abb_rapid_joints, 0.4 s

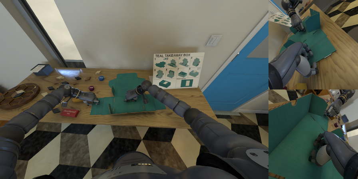R joints 41 22 -52 82 68 -64 -55, 533 -24 -5, 15 1 -99, 1 100 1, 6, tips 16 31 102, 18 62 103, 6 43 73, -10 41 65, -22 39 59. L joints 47 46 -58 67 111 -72 -89, 529 263 1, 0 -14 -99, 3 99 -14, 15, tips 17 -25 108, 17 -67 108, 6 -43 74, -10 -40 66, -22 -39 60. Torso joints 786. Base. Head -6 49. Camera 124 -7 615, 65 -7 -75, -11 -99 0
T_ROB_R: MoveAbsJ [40.9,21.7,-52.5,81.7,68.2,-63.7,-54.6], vmax, fine, tool0;
T_ROB_R: g_MoveTo 6.3;
T_ROB_R: Set_thumb [16.2,31.4,102.5];
T_ROB_R: Set_index [18.5,62.3,103.1];
T_ROB_R: Set_middle [6.4,43.0,72.6];
T_ROB_R: Set_ring [-9.7,40.5,65.1];
T_ROB_R: Set_little [-21.6,39.4,58.8];
T_ROB_L: MoveAbsJ [47.3,46.3,-57.8,66.8,110.5,-72.3,-89.1], vmax, fine, tool0;
T_ROB_L: g_MoveTo 15.0;
T_ROB_L: Set_thumb [16.7,-25.4,107.7];
T_ROB_L: Set_index [17.2,-67.3,107.8];
T_ROB_L: Set_middle [6.2,-43.4,74.0];
T_ROB_L: Set_ring [-9.9,-39.9,66.1];
T_ROB_L: Set_little [-21.7,-39.0,60.0];
Set_torso [786.4];
Set_base [0.0,0.0,0.0];
Set_head [-6.2,49.1];

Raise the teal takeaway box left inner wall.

T_ROB_R: MoveAbsJ [40.1,21.4,-53.0,79.6,68.1,-63.0,-56.3], vmax, fine, tool0;
T_ROB_R: g_MoveTo 12.5;
T_ROB_R: Set_thumb [17.1,27.0,106.5];
T_ROB_R: Set_index [17.4,66.2,107.9];
T_ROB_R: Set_middle [6.3,43.2,72.1];
T_ROB_R: Set_ring [-9.7,40.6,64.3];
T_ROB_R: Set_little [-21.1,39.5,57.9];
T_ROB_L: MoveAbsJ [50.5,48.2,-58.6,73.6,111.8,-72.1,-82.1], vmax, fine, tool0;
T_ROB_L: g_MoveTo 13.2;
T_ROB_L: Set_thumb [18.0,-26.9,105.9];
T_ROB_L: Set_index [16.7,-67.4,107.8];
T_ROB_L: Set_middle [6.2,-43.4,74.1];
T_ROB_L: Set_little [-21.4,-39.0,60.1];
Set_torso [785.3];
Set_base [-0.1,0.0,0.0];
